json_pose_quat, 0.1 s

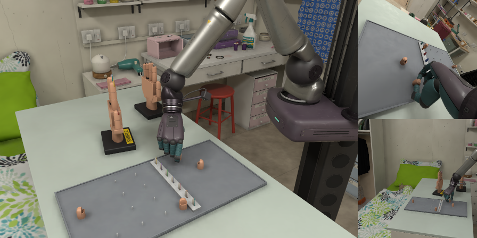R 486 192 15, -1 0 -100, 6 100 0, 5, tips 18 32 106, 18 60 108, 6 44 63, -10 41 57, -22 41 51. Base. Camera 503 921 528, -3 -89 -46, -100 3 0
{"arm": {"position": [0.486, 0.192, 0.015], "rotation": [0.003, -0.031, -1.000, -0.001], "gripper": 0.005, "thumb": [0.018, 0.032, 0.106], "index": [0.018, 0.060, 0.108], "middle": [0.006, 0.044, 0.063], "ring": [-0.010, 0.041, 0.057], "little": [-0.022, 0.041, 0.051]}, "base": [0.000, 0.000, 0.000]}

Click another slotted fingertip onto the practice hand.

{"arm": {"position": [0.485, 0.191, 0.015], "rotation": [0.001, -0.208, -0.978, -0.001], "gripper": 0.000, "thumb": [0.018, 0.039, 0.103], "index": [0.019, 0.053, 0.105], "ring": [-0.010, 0.043, 0.056], "little": [-0.021, 0.041, 0.051]}}
